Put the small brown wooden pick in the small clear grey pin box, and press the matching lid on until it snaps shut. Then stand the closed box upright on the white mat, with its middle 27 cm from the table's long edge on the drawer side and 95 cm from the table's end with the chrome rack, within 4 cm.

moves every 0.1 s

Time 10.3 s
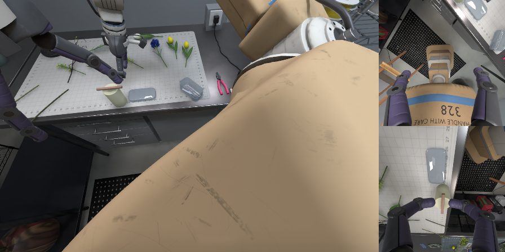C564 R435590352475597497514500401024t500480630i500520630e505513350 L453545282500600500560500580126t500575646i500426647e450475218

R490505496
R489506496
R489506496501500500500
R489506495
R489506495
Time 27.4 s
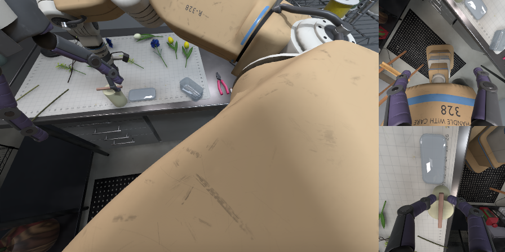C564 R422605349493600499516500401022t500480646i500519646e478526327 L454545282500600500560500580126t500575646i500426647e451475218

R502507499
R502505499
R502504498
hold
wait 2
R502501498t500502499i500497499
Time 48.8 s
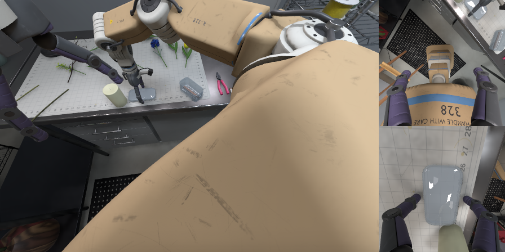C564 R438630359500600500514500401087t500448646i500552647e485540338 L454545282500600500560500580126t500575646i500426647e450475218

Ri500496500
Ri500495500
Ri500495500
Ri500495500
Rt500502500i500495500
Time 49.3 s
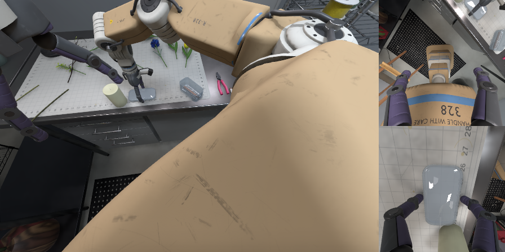C564 R438630359500600500514500401076t500453646i500545647e485540338 L454545282500600500560500580126t500575646i500426647e450475218

Ri500495500
Rt500503500i500495500
Rt500501500i500497500
Rt500507500i500488499
Rt500513499i500479497
Rt500516498i500476496
Rt500518498i500475496
Rt500518498
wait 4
R500499499
R500497498
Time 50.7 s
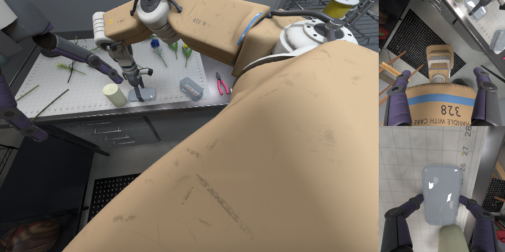C564 R438629359500600500514500401069t500456646i500542646e485540338 L454545282500600500560500580126t500575646i500426647e450475218

R501494498
R502492498
R502491498
R502490498
R502489499
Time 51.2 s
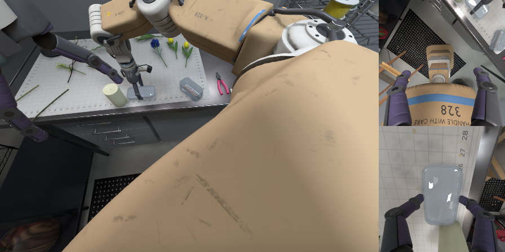C564 R438625359500600500514500401069t500456646i500542646e486536339 L454545282500600500560500580126t500575646i500426647e450475218

R503488498500501499500
R504485498500502499500
R507483498500503500500
R511483499500503500500
R514483500500504500500
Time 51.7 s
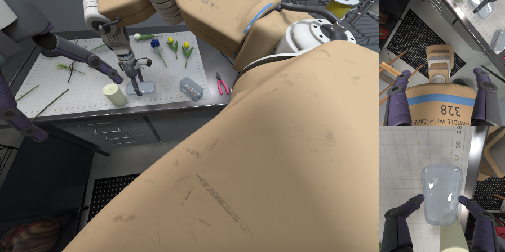C564 R441617359500600500511500401069t500456646i500542646e490530343 L454545282500600500560500580126t500575646i500426647e451475218

R516484500499505500500
R519486501499505500500
R520489501500505500500
R520493500500506499500e518487510
R519496500500508499500e515487507
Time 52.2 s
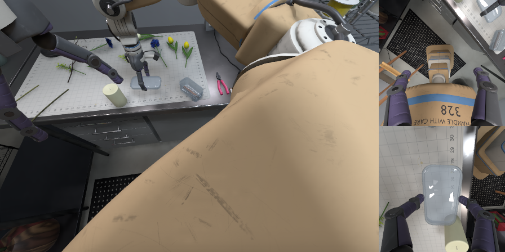C564 R450610360499600500501500400069t500456646i500542646e500524350 L454545282500600500560500580126t500575646i500426647e450475218

R519498500500509499500e516492508
R520499500500509499500e518494509
R520499499499509500500
R520499499500510500500
R520499499500510500500
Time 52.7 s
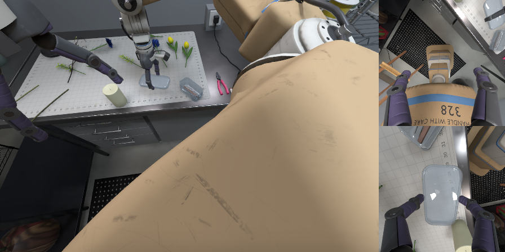C564 R460609361500600500483500401069t500456646i500542646e510523356 L453545282500600500560500580126t500575646i500426647e450475218

R521500500500509499500e518494506
R522500499500509499500e517490504
R522500499500510500500e518491504
R521499499500510500500
R521499500499510500500
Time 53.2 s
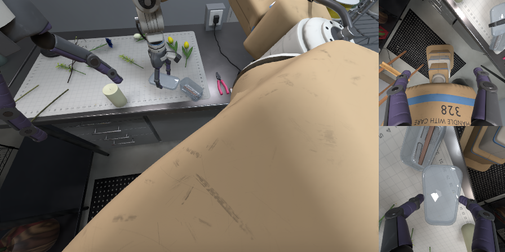C564 R471608361500600501466500406069t500456646i500542646e521520359 L453545282500600500560500580126t500575646i500426647e450475217

R520500499499510499500
R519500499500509499500
R520500499500509500500
R520500498500509500500
R520500499500508500500
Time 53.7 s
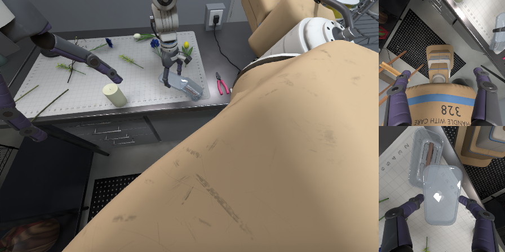C564 R482608362500600500450500413069t500456646i500542646e532521362 L453545282500600500560500580126t500575646i500426647e450475217

R518500499500508499500
R518501499500508499500
R517501499500507500500
R516501499500507500500
R515501499500506500500e514496499
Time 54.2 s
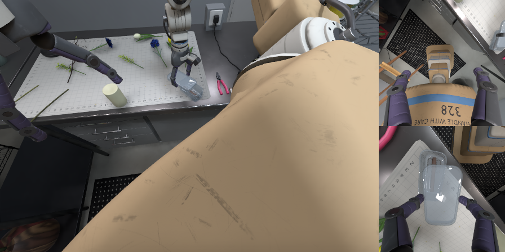C564 R491608362500600500438500421069t500456646i500542646e541523362 L453545282500600500560500580126t500575646i500426647e450475217

R514502499500505499500e513493499
R512504499500505499500e510495499
R511507499500504500500e510499499
R511509499500503500500
R510508499500503500500
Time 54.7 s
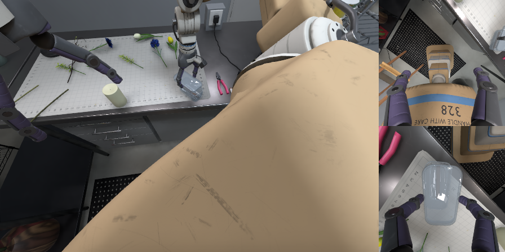C564 R498611362500600500432500427069t500456646i500542646e546523362 L453545282500600500560500580126t500575646i500426647e450475217

R508507499500503500500
R506506498
R506505498501501500500
R504503499501501500500
R503502499
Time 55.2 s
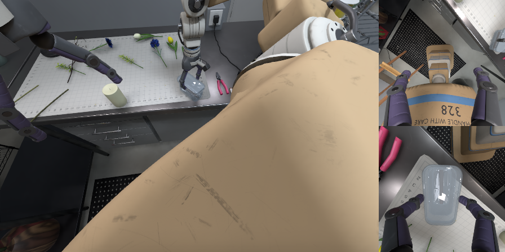C564 R501613362500600500430500429069t500456646i500542646e549525362 L453545282500600500560500580126t500575646i500426647e450475217

hold
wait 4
R499500499
hold
hold
hold
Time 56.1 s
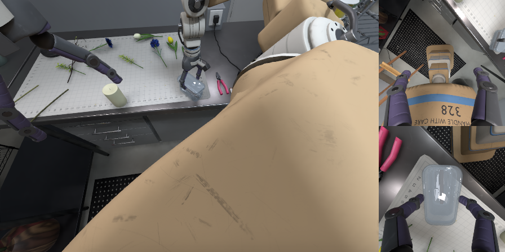C564 R501613362500600500429500429069t500456646i500542646e549525362 L453545282500600500560500580126t500575646i500426647e450475217

R500502499
R500503499
R500504498500501500500
R500505498
R499505498
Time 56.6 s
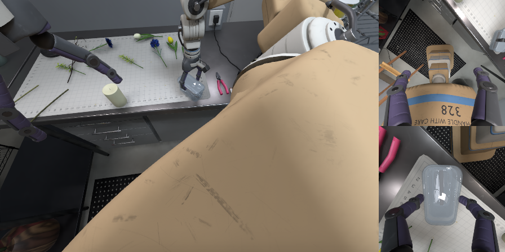C564 R501615362500600500429500430069t500456646i500542646e549525362 L453545282500600500560500580126t500575646i500426647e450475217

R499504499
R500503499
R500502499
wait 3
R501501498
R501502498
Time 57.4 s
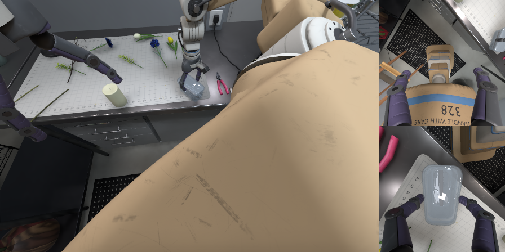C564 R501616362500600500429500430069t500456646i500542646e549526363 L453545282500600500560500580126t500575646i500426647e450475217

R501503498500499500500
hold
R500502498
R500503498
R500503499
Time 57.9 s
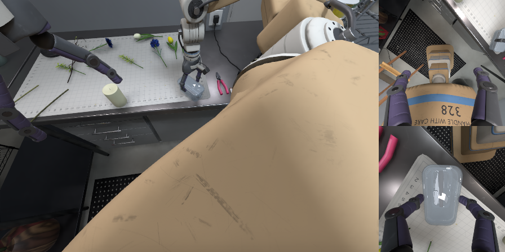C564 R501617362500600500429500429069t500456646i500542646e548526363 L453545282500600500560500580126t500575646i500426647e450475217

R501503499
R501503498
R500503498
hold
R499503499
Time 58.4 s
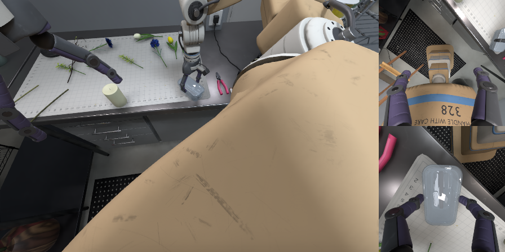C564 R501618362500600500429500429069t500456646i500542646e548527363 L453545282500600500560500580126t500575646i500426647e450475217

hold
R500500499
hold
hold
R500501498
hold
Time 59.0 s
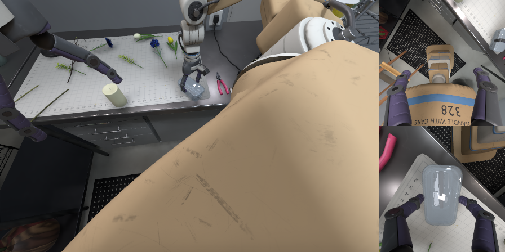C564 R501618362500600500429500429069t500456646i500542646e548527363 L453545282500600500560500580126t500575646i500426647e450475218

hold
Rt500519497i500473495
R500503499t500529494i500459489
R500506499t500536491i500451483
R500507499i500450482
R500507499t500536491
R500508499
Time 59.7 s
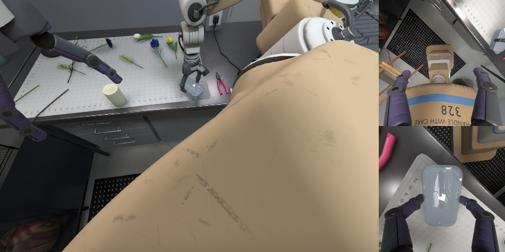C564 R501619363500600500429500429068t500457646i500541646e548528363 L453545282500600500560500580126t500575646i500426647e449475218

hold
R500508498
R500509498
hold
hold
hold
R500509499
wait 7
R500508499t500534492i500452484
R500506499t500532493i500456486
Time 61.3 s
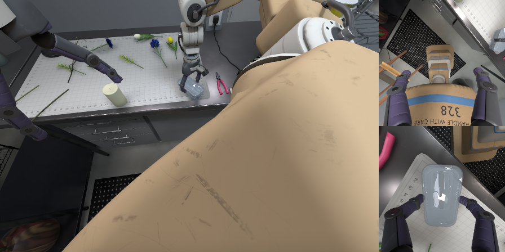C564 R501619363500600500429500429068t500457646i500541646e547528364 L453545283500600500560500580126t500575646i500426647e450476219

R500502499t500530494i500458488
R501499499t500528494i500460489
R500496498t500527495i500461490
R500493498t500526495i500461490
R500493498i500462490
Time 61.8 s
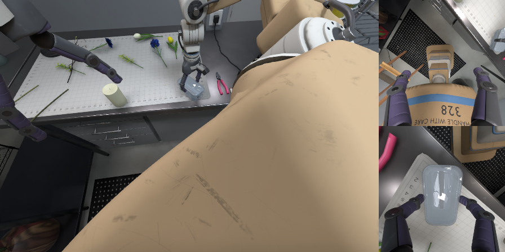C565 R501617362500600500429500429068t500457646i500542646e549527363 L453545282500600500560500580126t500575646i500426647e450475217

R501496498
Rt500525496i500463491
hold
hold
R499499499
R498498500500499500500
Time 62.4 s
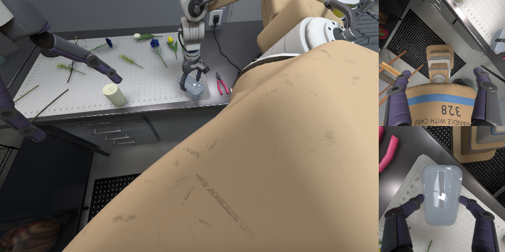C564 R501616362500600500429500429069t500457646i500542646e549526363 L453545282500600500560500580126t500575646i500426647e450475217

R496497502500498500500
R494496503500497500500
R492494504501497500500
R491493506501496500500
R490492507500495500500
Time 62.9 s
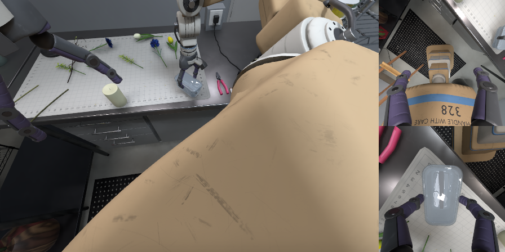C564 R498613365500600500433500425069t500457646i500542646e546525363 L453545282500600500560500580126t500575646i500426647e450475217

R489493507500494500500
R489494508501493500500
R489496508501492500500
R489498509500492500500
R489500509500492500500
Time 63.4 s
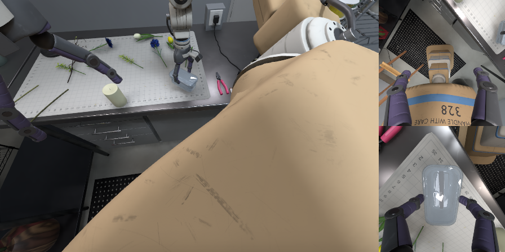C564 R492610370500600500444500417069t500457646i500542646e540523362 L453545282500600500560500580126t500575646i500426647e450475217

R490501510501491500500
R491501510501490500500
R491500510500490500500
R491500509500490500500
R492500509501489500500
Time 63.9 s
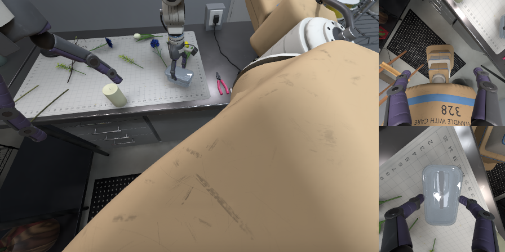C564 R486611376500600499459500409069t500457646i500542646e533522362 L453545282500600500560500580126t500575646i500426647e450475217

R493501509501490501500e488492497
R492500511501490501500e487493497
R492500512501489500500
R492501512500489500500
R492501512500490500500
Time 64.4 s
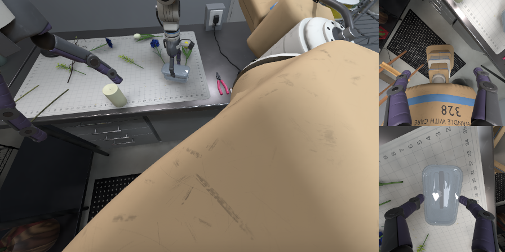C564 R482611383500600500478500402069t500457646i500542646e527522361 L453545282500600500560500580126t500575646i500426647e450475217

R491500513501490500500
R490500513501490500500e482503496
R490500512501491500500e482505496
R490500512501491500500
R490501513502492501500
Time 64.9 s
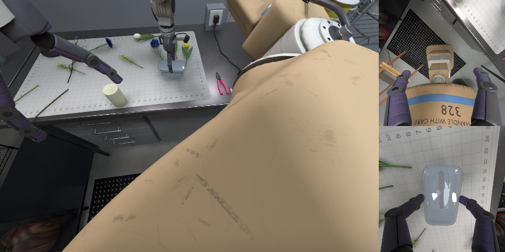C565 R476611390500600500496500400069t500457646i500542646e517524359 L453545282500600500560500580126t500575646i500426647e450475217

R490503513502493501500
R491505513502494500500
R491507512503495500500
R493507511503496500500
R495506509502496501500e482514491
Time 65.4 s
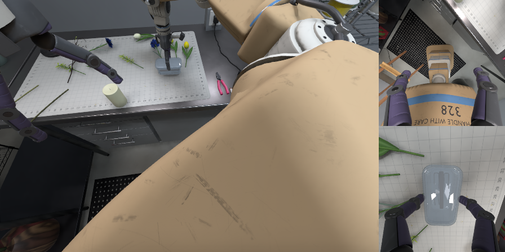C565 R471614398500600503507503400069t500457646i500542646e507529355 L453545282500600500560500580126t500575646i500426647e450475217

R495504507502497501500e482513491 Le503501501
R496504505501498500500e484509492
R498503503501498500500
R499500501
hold
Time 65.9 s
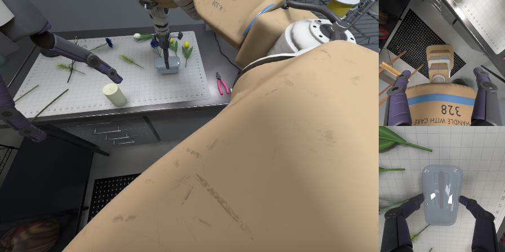C564 R469615402499600504511504401069t500457646i500542646e502534352 L453545282500600500560500580126t500575646i500426647e450475217

R501500498501500500500
R501500497
hold
hold
hold
hold
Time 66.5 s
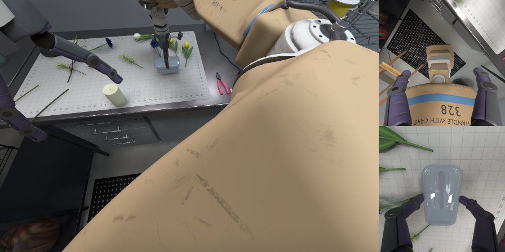C565 R469615402499600505511505401069t500457646i500542646e502534352 L453545282500600500560500580126t500575646i500426647e450475217

R502500496
hold
R502500496
hold
hold
hold
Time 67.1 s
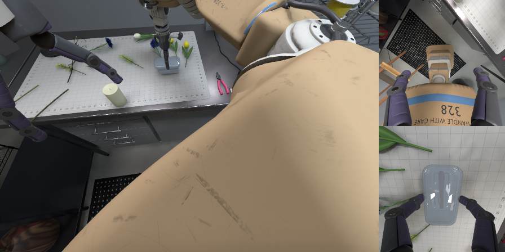C565 R469615401499600505511505401069t500457646i500542646e503533353 L453545282500600500560500580126t500575646i500426647e450475217

R501501498
R501503498
R502504498
R502503497500500500500
R501503497
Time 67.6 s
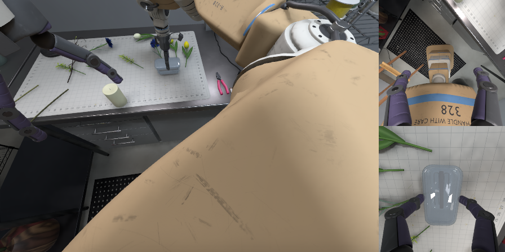C565 R469617401499600504511505401069t500457646i500542646e502534353 L453545282500600500560500580126t500575646i500426647e450475217

R501503497
R501503498
R501503498
R501503498
R502503497
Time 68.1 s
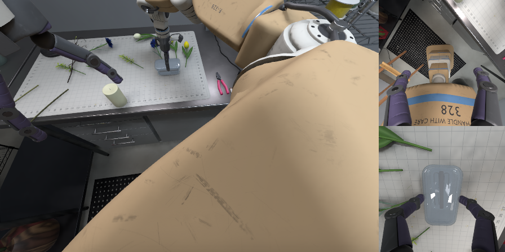C565 R469618402499600505512505401069t500457646i500542646e502536352 L453545282500600500560500580126t500575646i500426647e450475217

R502504497
R501505498
R501499497
hold
hold
